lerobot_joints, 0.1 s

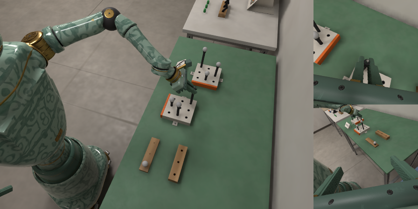R joints 1 43 67 143 -102 125 -54, 278 -317 296, 52 70 -49, 80 -60 -3, 110. L joints 112 37 -125 79 -135 43 61, 722 291 135, 74 5 -68, 6 -100 0, 10. Torso joints 304. Base. Camera 669 -350 907, -11 56 -82, 99 17 -1
{"right_j1.pos": 1.3, "right_j2.pos": 42.7, "right_j3.pos": 66.8, "right_j4.pos": 142.7, "right_j5.pos": -102.4, "right_j6.pos": 124.5, "right_j7.pos": -54.2, "right_grip.pos": 100, "left_j1.pos": 111.6, "left_j2.pos": 36.8, "left_j3.pos": -125.4, "left_j4.pos": 78.6, "left_j5.pos": -134.6, "left_j6.pos": 42.7, "left_j7.pos": 61.3, "left_grip.pos": 9, "t1.pos": 303.7, "forward.pos": 0.0, "left.pos": 0.0, "turn_left.pos": 0.0}

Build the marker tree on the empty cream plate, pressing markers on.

{"right_j1.pos": 1.3, "right_j2.pos": 42.7, "right_j3.pos": 66.8, "right_j4.pos": 142.7, "right_j5.pos": -102.4, "right_j6.pos": 124.5, "right_j7.pos": -54.2, "right_grip.pos": 100, "left_j1.pos": 110.7, "left_j2.pos": 36.7, "left_j3.pos": -125.2, "left_j4.pos": 78.3, "left_j5.pos": -135.4, "left_j6.pos": 42.3, "left_j7.pos": 62.1, "left_grip.pos": 0, "t1.pos": 303.7, "forward.pos": -0.1, "left.pos": -0.2, "turn_left.pos": 0.0}
